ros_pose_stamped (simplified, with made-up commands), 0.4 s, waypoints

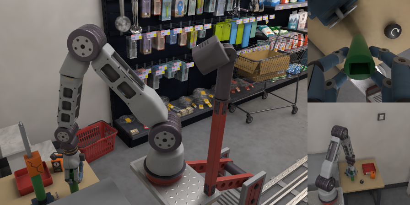R 589 -243 118, 0 0 -100, -54 -84 0, 31, tips 18 -22 146, 18 24 146, -18 5 140, -18 -5 140. Camera 770 646 926, -50 -74 -46, -83 56 0
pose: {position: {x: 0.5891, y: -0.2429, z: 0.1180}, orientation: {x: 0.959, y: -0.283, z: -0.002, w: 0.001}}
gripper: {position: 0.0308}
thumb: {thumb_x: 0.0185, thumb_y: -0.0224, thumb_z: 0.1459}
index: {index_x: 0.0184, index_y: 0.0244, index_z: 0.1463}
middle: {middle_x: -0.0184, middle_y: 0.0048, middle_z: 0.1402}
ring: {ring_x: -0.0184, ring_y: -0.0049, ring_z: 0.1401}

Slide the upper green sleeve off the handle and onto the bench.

pose: {position: {x: 0.5892, y: -0.2429, z: 0.0956}, orientation: {x: 0.959, y: -0.283, z: 0.000, w: 0.004}}
gripper: {position: 0.0158}
thumb: {thumb_x: 0.0185, thumb_y: 0.0128, thumb_z: 0.1273}
index: {index_x: 0.0184, index_y: -0.0247, index_z: 0.1173}
middle: {middle_x: -0.0184, middle_y: -0.0206, middle_z: 0.1226}
ring: {ring_x: -0.0184, ring_y: 0.0206, ring_z: 0.1226}
